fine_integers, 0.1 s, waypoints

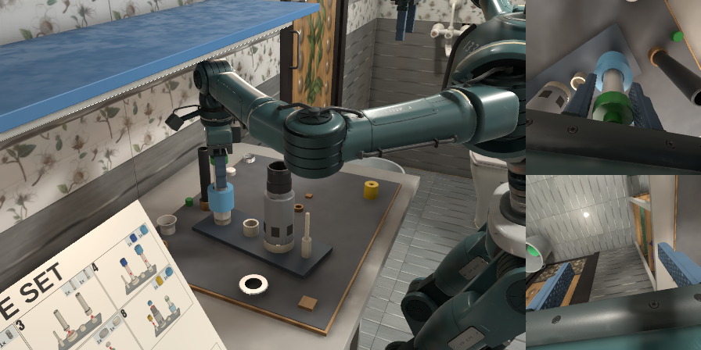R 309 -298 1191, 0 0 -100, 0 100 0, 110. L 539 282 981, 0 0 -100, 59 -81 0, 44. Base. Camera 67 1016 1427, 40 -79 -46, -89 -45 -1
30911,-29773,119067,2,31415,3,11000,53936,28250,98118,29833,9789,5,4371,0,0,0

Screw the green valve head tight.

30887,-29680,119020,2,31415,2,11000,53933,28238,98069,29857,9721,9,3135,20,-11,-3
